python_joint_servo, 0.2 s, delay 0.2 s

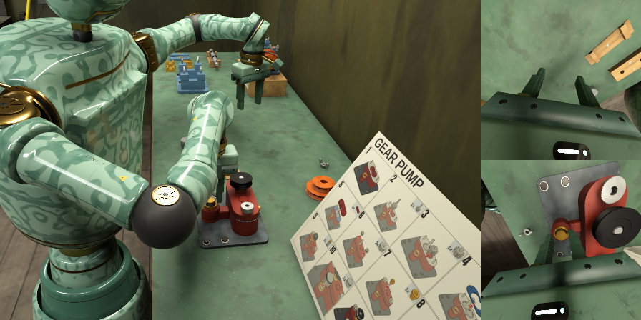R joints 89 18 -82 118 -139 122 121, 368 -20 67, 0 1 -100, 89 45 0, 30. L joints 111 84 -88 127 141 -123 52, 368 374 143, -1 0 -100, -57 -82 0, 59. Torso joints 271. Base. Camera 588 -750 607, -18 85 -50, 97 23 4
right.servo_j([1.554, 0.308, -1.428, 2.064, -2.431, 2.126, 2.105])
right.gripper.move(0.030)
left.servo_j([1.938, 1.470, -1.541, 2.221, 2.468, -2.155, 0.901])
left.gripper.move(0.059)
torso.move(0.271)
base.move(0.000, 0.000, 0.000)

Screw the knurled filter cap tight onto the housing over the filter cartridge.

right.servo_j([1.689, 0.308, -1.331, 2.062, -2.312, 2.225, 2.065])
right.gripper.move(0.077)
left.servo_j([1.938, 1.469, -1.541, 2.222, 2.468, -2.155, 0.902])
